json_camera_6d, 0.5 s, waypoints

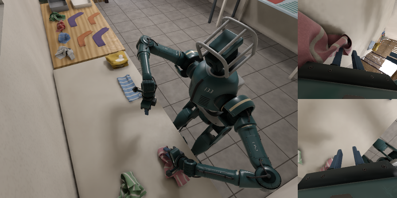R -5 68 1047, -1 64 77, 33 -72 61, 32. L 102 303 1014, -43 -9 90, -35 -90 -26, 29. Base. Camera 1879, 1 -64 -77
{"right": {"position": [-0.005, 0.068, 1.047], "rotation": [-0.944, -0.259, 0.203, 0.329, -0.724, 0.606], "gripper": 0.032}, "left": {"position": [0.102, 0.303, 1.014], "rotation": [-0.830, 0.426, -0.361, -0.351, -0.901, -0.256], "gripper": 0.029}, "base": [0.000, 0.000, 0.000]}

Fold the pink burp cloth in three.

{"right": {"position": [-0.005, 0.068, 1.047], "rotation": [-0.944, -0.259, 0.203, 0.329, -0.724, 0.606], "gripper": 0.032}, "left": {"position": [0.091, 0.300, 1.013], "rotation": [-0.829, 0.426, -0.362, -0.351, -0.901, -0.256], "gripper": 0.029}, "base": [0.000, 0.000, 0.000]}
